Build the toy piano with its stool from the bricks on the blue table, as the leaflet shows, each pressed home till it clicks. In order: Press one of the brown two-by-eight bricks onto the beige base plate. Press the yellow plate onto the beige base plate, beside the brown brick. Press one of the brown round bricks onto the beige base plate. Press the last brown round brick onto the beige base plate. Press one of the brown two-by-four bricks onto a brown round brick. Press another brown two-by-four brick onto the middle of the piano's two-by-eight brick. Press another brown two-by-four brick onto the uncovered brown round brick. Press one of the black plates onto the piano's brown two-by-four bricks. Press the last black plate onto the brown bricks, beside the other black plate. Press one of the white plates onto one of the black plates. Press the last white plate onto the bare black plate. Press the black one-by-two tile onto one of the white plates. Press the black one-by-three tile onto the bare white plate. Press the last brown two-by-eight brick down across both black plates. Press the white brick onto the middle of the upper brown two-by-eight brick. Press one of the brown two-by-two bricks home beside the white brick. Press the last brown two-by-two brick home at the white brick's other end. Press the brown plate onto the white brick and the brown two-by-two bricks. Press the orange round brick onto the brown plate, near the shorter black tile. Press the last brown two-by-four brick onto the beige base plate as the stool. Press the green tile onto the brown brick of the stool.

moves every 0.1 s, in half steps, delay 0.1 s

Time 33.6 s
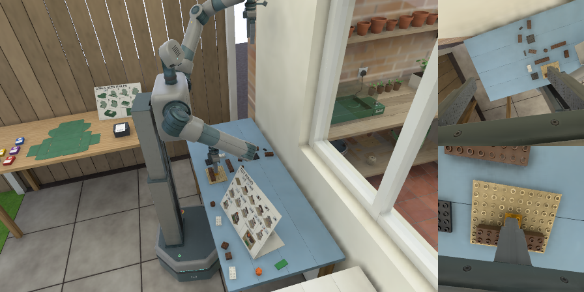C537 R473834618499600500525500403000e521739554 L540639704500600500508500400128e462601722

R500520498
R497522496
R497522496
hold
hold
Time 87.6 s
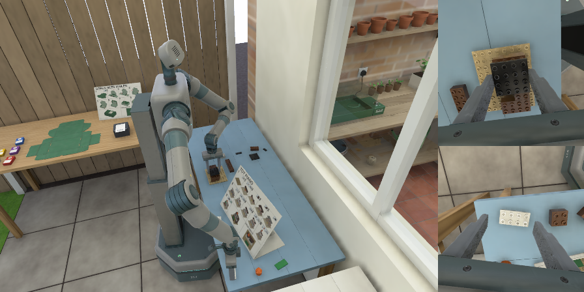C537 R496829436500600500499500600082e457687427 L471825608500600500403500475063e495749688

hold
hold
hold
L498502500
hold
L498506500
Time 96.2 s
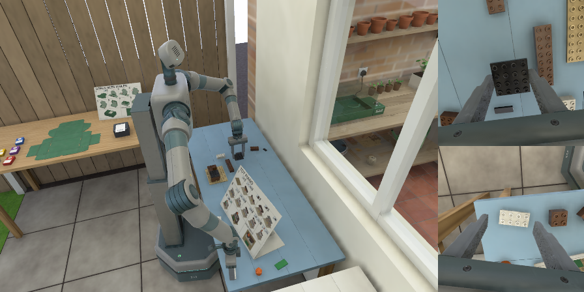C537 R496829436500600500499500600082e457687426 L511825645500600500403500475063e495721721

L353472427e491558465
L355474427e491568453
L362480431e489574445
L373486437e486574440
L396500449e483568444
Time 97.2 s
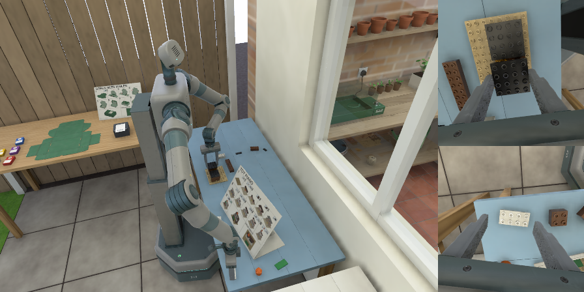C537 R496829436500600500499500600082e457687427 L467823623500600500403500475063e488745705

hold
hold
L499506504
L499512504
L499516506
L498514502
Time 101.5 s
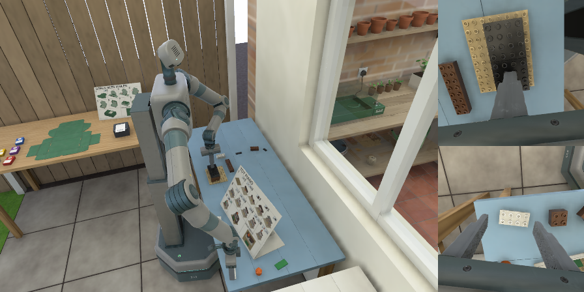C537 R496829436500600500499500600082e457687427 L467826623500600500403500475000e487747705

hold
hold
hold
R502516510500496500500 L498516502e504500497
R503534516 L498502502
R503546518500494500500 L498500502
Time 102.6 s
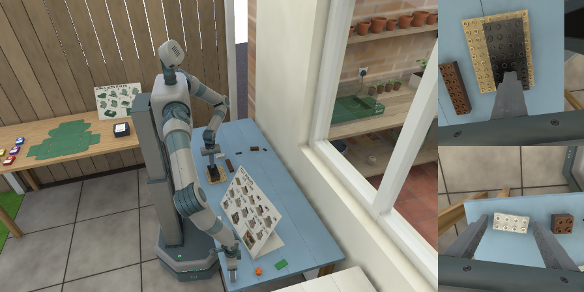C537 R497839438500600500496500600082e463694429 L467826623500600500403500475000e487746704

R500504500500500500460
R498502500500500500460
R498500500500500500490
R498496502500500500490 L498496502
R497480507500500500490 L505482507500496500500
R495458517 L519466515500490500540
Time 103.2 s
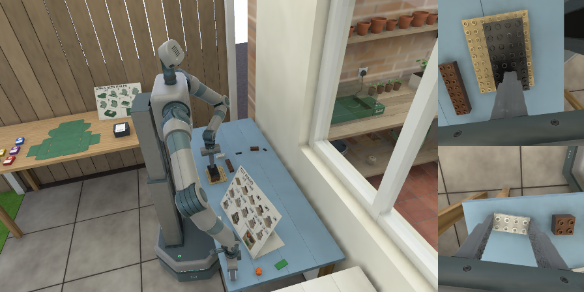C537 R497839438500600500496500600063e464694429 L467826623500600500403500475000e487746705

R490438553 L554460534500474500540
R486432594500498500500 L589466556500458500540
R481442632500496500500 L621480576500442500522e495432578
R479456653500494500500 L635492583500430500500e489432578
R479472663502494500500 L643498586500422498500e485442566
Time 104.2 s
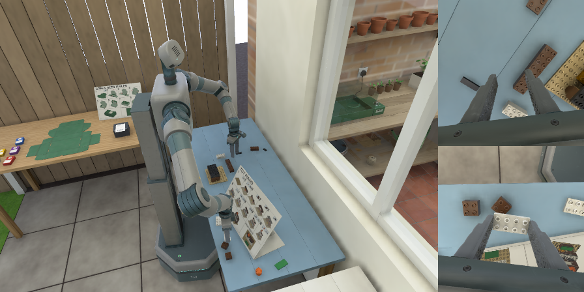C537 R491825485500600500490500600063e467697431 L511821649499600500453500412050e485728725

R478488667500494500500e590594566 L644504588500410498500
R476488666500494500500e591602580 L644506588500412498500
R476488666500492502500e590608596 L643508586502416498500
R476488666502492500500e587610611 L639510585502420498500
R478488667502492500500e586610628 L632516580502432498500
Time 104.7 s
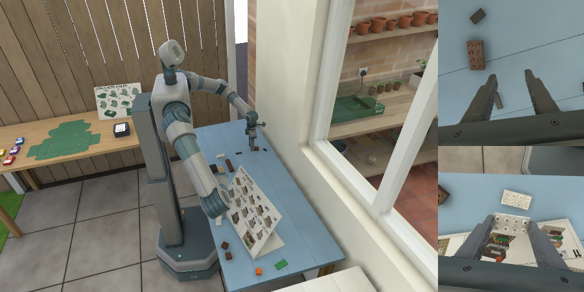C537 R486822524500600500485500599063e489722450 L545823669499600500524500403050e488725724

R476488666502494500500e581606641 L618522572502442498500
R478488665500494500500e575602654 L588528554502460498500
R476488666500494500500e566594666 L556530534502474498500
R476488666500492500500e555584675 L525520515502488498500
R476488666e545572677 L507510505
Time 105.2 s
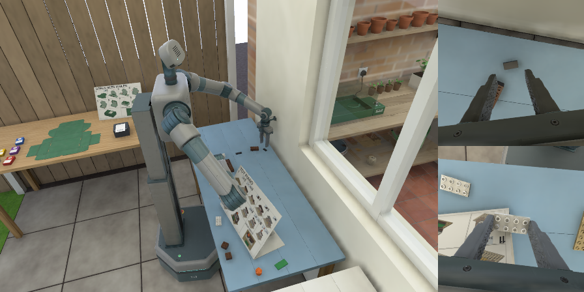C537 R482820560500600500480500598063e505743482 L566828682499600500557500418050e495728716

R476488666502494500500e533562679
R477490664502494500500e523550677
R480494655 L498498498500500500500
R481500640500496500500 L498498498
R484512617
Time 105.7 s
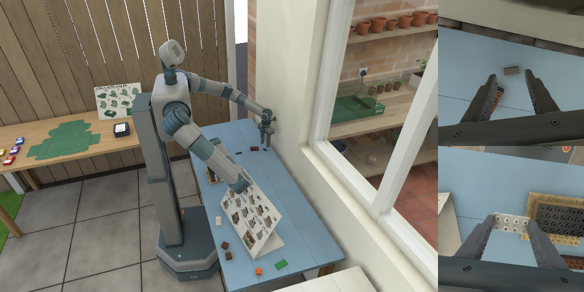C537 R478818591500600500476500597063e509753513 L566829682500600500557500418050e495728716

R485522589502496500500
R490530555
R495530525
hold
R498510498
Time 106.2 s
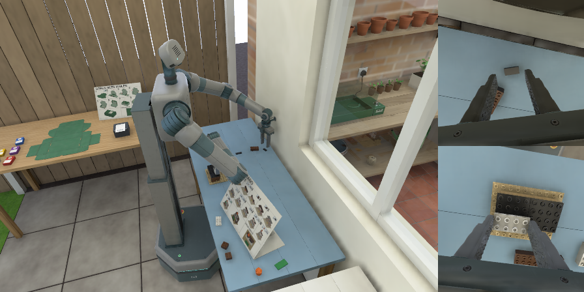C537 R475823609500600500474500597063e506758531 L566829682500600500557500418050e495728716

hold
hold
hold
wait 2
R499498496 L499496496
R499498494
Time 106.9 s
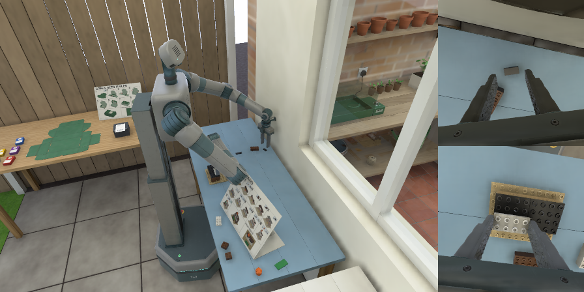C537 R475824609500600500474499597063e506758530 L566829682500600500557500418050e495728716

hold
R499500496
hold
hold
R498502498
R499504496
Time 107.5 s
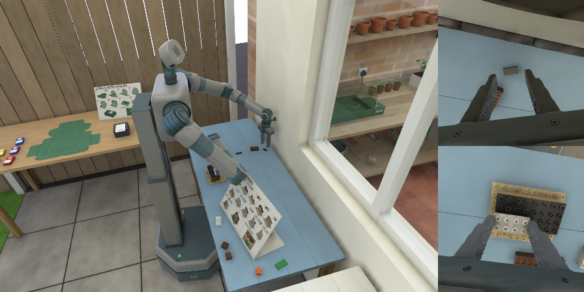C537 R475824609500600500474500597063e506758530 L566829682500600500557500418050e495728716

R499506496
R499506496
R498506498
R498508498
R498508498
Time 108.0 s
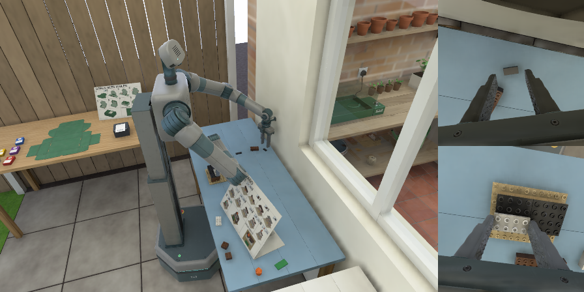C537 R475826609500600500474500597063e506758529 L566829682500600500557500418050e495728716

R498510498
R498506498
R498502498
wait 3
R498502498500500500511
hold
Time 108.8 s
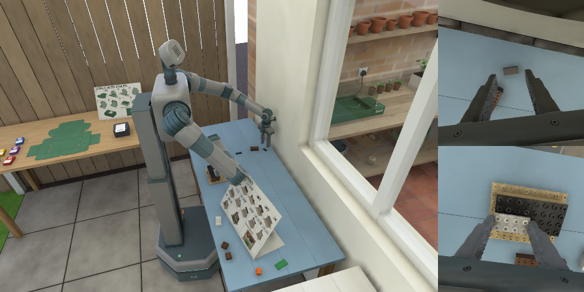C537 R475826609500600500474500597063e505758529 L566829682500600500557500418050e495728716

hold
hold
R500496498
R500486498e511490502
R500478498
R498478498
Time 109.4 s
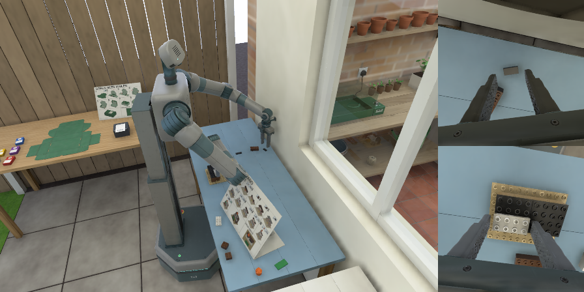C537 R475826609500600500474500597074e505758530 L566829682500600500557500418050e495728716

hold
hold
R500498498
R500498498500500500460
R500498498500500500460
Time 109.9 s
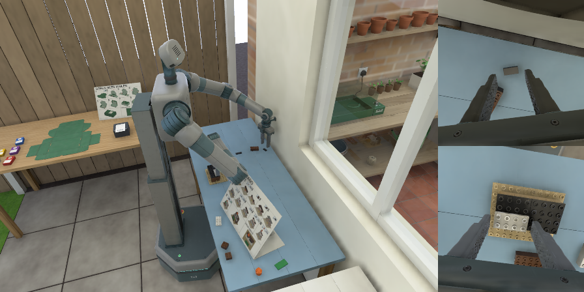C537 R475823609500600500474500597074e507757530 L566829682500600500557500418050e495728716

R500498498500500500460
R498498498500500500460
R498500498500500500466
hold
hold
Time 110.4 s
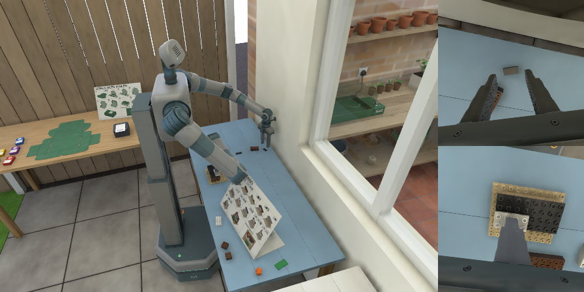C537 R475823609500600500474500597000e507757530 L566829682500600500557500418050e495728716

R498508498
R498516498
R500524498
R500528498
R500530498
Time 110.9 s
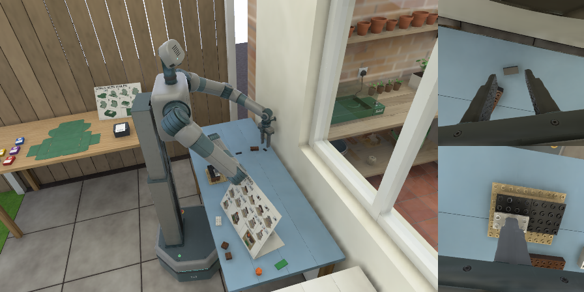C537 R475824609500600500474500597000e506757530 L566829682500600500557500418050e495728716

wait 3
L500498498
hold
R499510494
R500482488500496500500
R500464461500488500540
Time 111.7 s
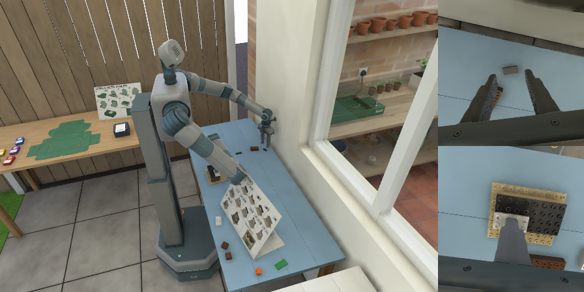C537 R475825609500600500474500597000e506758530 L566829682500600500557500418050e495728715

R501454424502474500540
R502466385502460500540e542450402
R503484359500448500540e541440380
R504496346498440500540e537430368
R504504344498434500525e529424366
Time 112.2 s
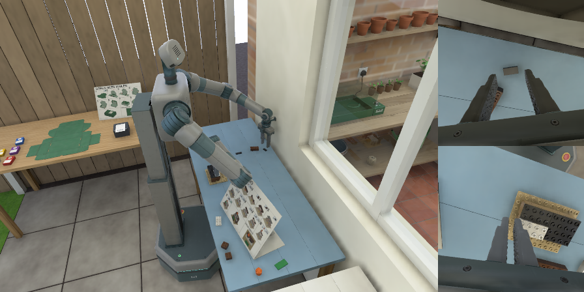C537 R476819593500600501455499589025e512751516 L566829682500600500557500418050e495728716

R504506344498428500500e522416363
R502508343500426500500e514408365
R503510342500426502500e499406360
R503510342498426502500e459422343
R504512342498428500500e417438329
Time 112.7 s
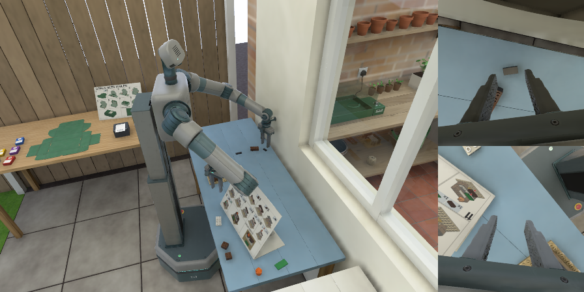C537 R477820560500600501417500555050e516734487 L566829682500600500557500418050e495728716

R502514343498432500500e391440328
R503520351500438500500e379440342
R503526363500448500500e389438373
R503530389500460498500e415450411
R502530426500472498500e441472447
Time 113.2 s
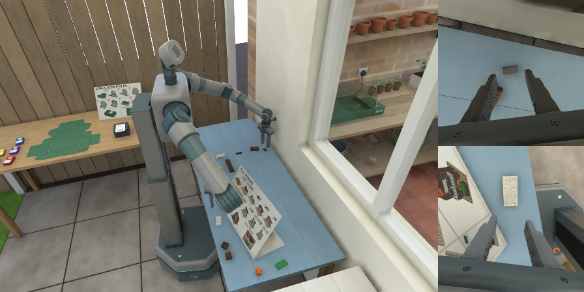C537 R478825525499600500400499507050e491718449 L566828681500600500557500418050e495728716

R502524459500484498500e462492475
Re480502490
R499506494
hold
hold
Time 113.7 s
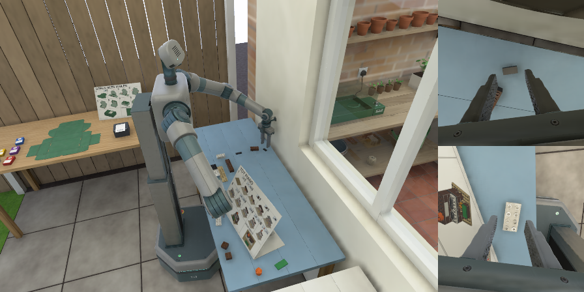C537 R479829517500600500400500498050e486717445 L566829681500600500557500418050e495728716

hold
hold
hold
R498498502
R499498504
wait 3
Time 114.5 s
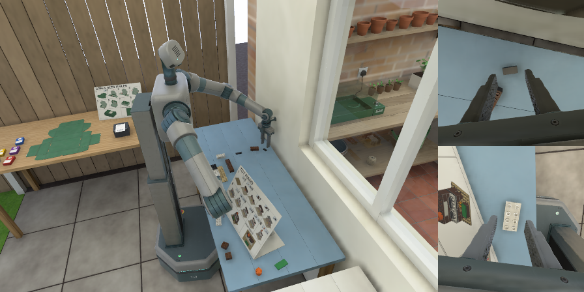C537 R479829518500600500400500498050e486718446 L566829681500600500557500418050e495728716

R496520501500498500500
R494538501
R496548501
R498542500
R498534500
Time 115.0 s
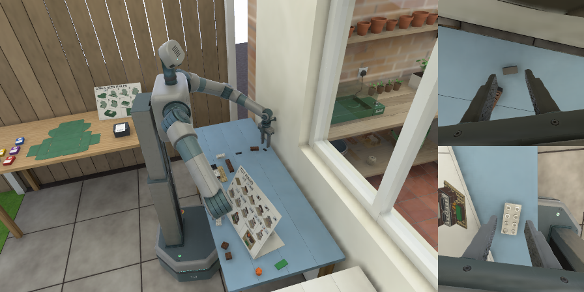C537 R478836518500600500400500497050e486721448 L566829681500600500557500418050e495728716

R498524500
R498516500
R498510500500500500460
R498506500500500500460
R498502500500500500465
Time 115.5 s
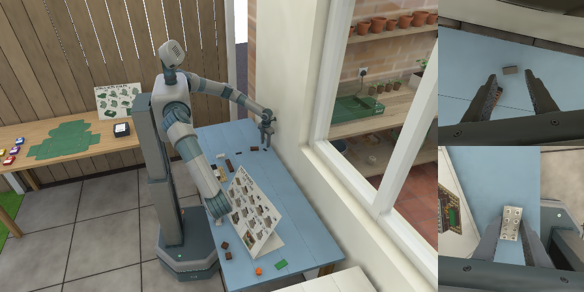C537 R478839518500600500400500497031e486723449 L566829681500600500557500418050e495728716

hold
R498498502
R498482509
R496462523500498500500e516494507 L498498500
R494446564500496500500e537512531
R491444608500494500500e558542566
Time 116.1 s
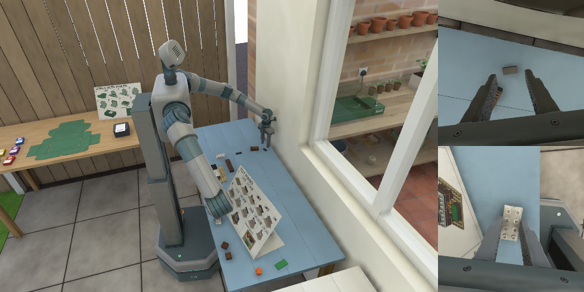C537 R478835521500600500400500496031e488723450 L566829681500600500557500418050e495728716

R490450645500492500500e574572604
R487458662498490500500e579586631
R486464668498490500500e577588652
R485468670500490500500e569582666
R487472670500488500500e561574674
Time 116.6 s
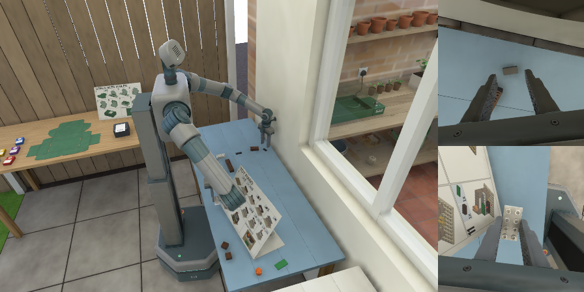C537 R476826554500600500401500489031e503740477 L566829682500600500557500418050e495728716

R487472670500488500500e552562679
R487472670500488500500e542552683
R487470670502488500500e532538681
R487472670502490500500
R486474668502490500500
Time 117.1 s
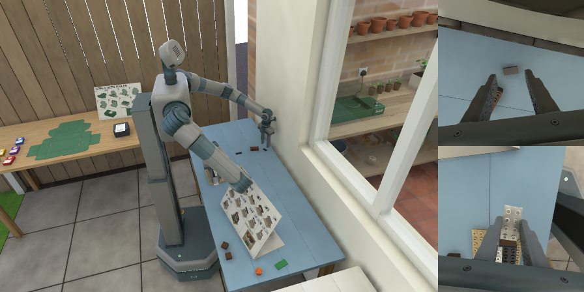C537 R474821587500600500402500482031e511750508 L566829682500600500557500418050e495728716

R487480660502490500500
R486486647
R490498624502494500500
R491512598
R494522560502496500500
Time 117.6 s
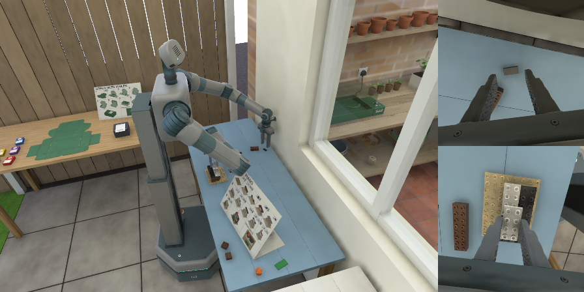C537 R472818619500600499403499476031e511753542 L566829682500600500557500418050e495728716

R496528529
R499520506
hold
hold
hold
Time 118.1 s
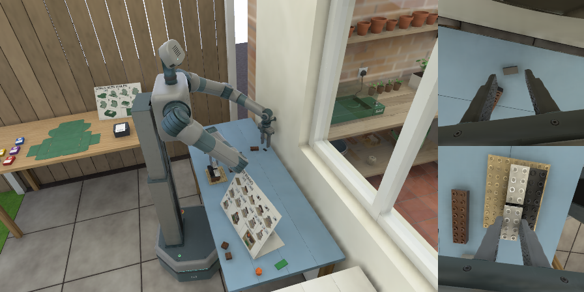C537 R471822625500600500403500475031e509754548 L566829682500600500557500418050e495728716

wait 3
R497498496
hold
hold
R497498496
R497500495
R499506494
R499514496
R500516498
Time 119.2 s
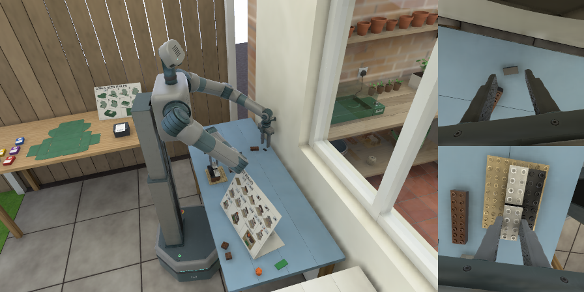C537 R471823624500600500403500475031e508754548 L566829682500600500557500418050e495728716

R498512498
R499508496
hold
R501504496
R499504496
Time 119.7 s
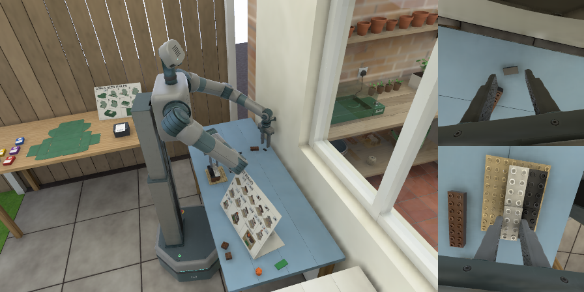C537 R471825624500600500403500475031e508755547 L566829682500600500557500418050e495728716

R500508498
R498508498
R498506498
R498502498
hold
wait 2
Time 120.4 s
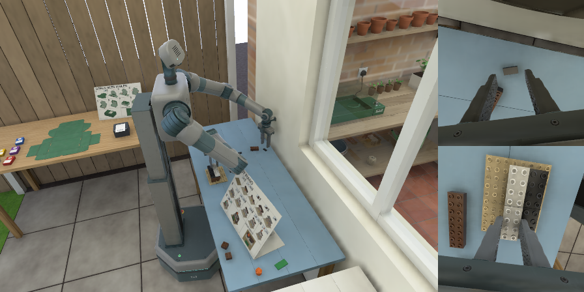C537 R471826624500600500403500475031e508755547 L566829682500600500557500418050e495728716

R498502498500500500511
hold
hold
R500498498
R500496498
R500486498
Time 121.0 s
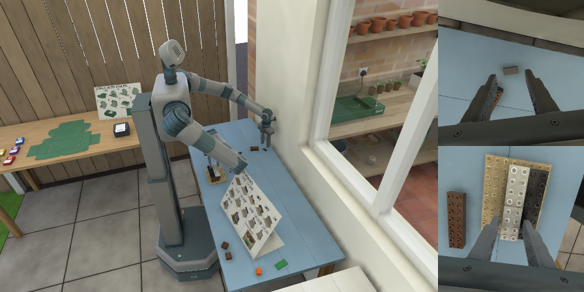C537 R471826624500600500403500475042e508755547 L566829682500600500557500418050e495728716

R500478498
R498478498
hold
hold
hold
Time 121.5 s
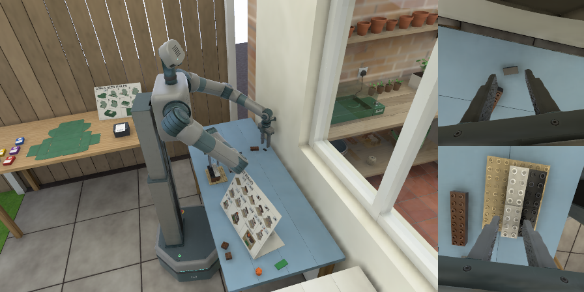C537 R471823624500600500403500475042e508754548 L566829682500600500557500418050e495728716

R500498498500500500460
R500498498500500500460
R500498498500500500464
hold
R497500496
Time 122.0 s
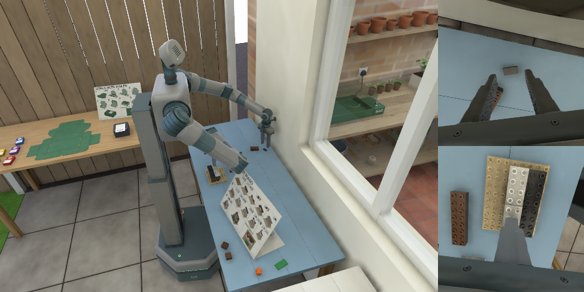C537 R471823624500600500403500475000e509754548 L566829682500600500557500418050e495728716

R498508498
R498516498
R498526498
R498528498
R498530498
hold
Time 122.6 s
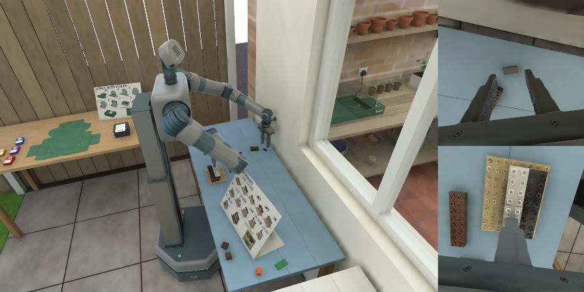C537 R471825624500600500403500475000e508755548 L566829682500600500557500418050e495728716

hold
hold
hold
R498512498 L498518500
R498502498 L498536500
R498500498 L496548499
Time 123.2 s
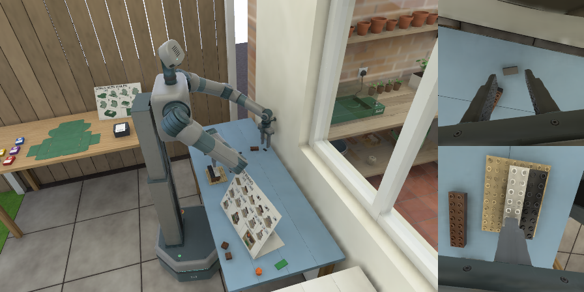C537 R471825624500600500403500475000e508755548 L566830682500600500557500418050e495728715

L500540498
L497530496
L498522498
L498514498
L500508498500500500460
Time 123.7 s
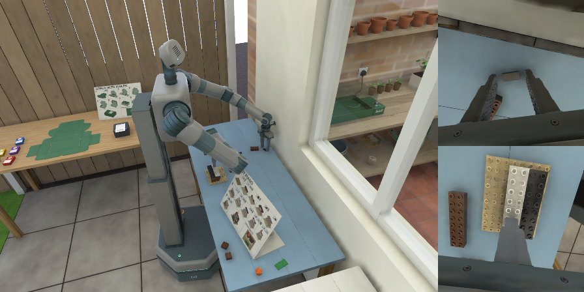C537 R471825624500600500403500475000e508755548 L566839682500600500557500418050e496733711

L500504498500500500460
L500500498500500500462
L498500498
R499496496 L498496498
R500482490 L493478495502502500500
R502466477 L486456489
